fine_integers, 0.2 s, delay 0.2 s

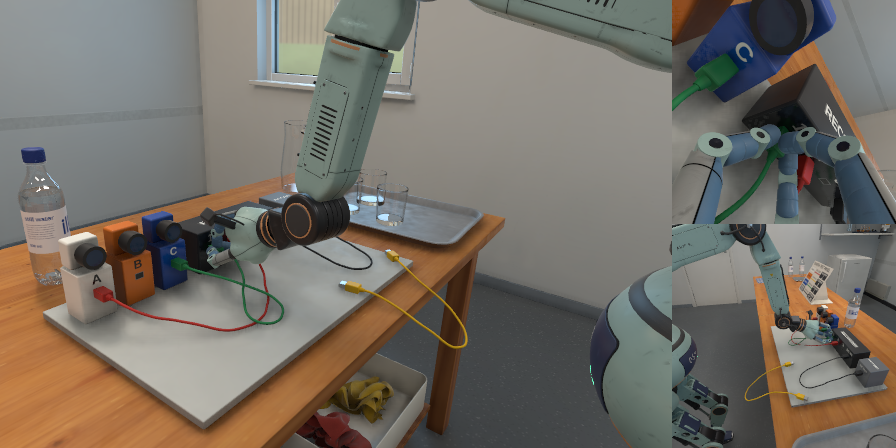R 668 58 69, 89 -5 -45, 16 -90 41, 4, tips 0 -12 145, 2 2 140, -11 11 146. Base. Camera 95 548 389, 52 -78 -34, -82 -56 5
66759,5828,6927,24023,5203,14654,436,0,-1222,14537,228,199,13974,-1079,1083,14611,0,0,0

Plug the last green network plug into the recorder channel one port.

66774,5821,6833,24011,5199,14675,599,0,-1451,14529,430,344,13975,-1283,1147,14612,13,0,-1
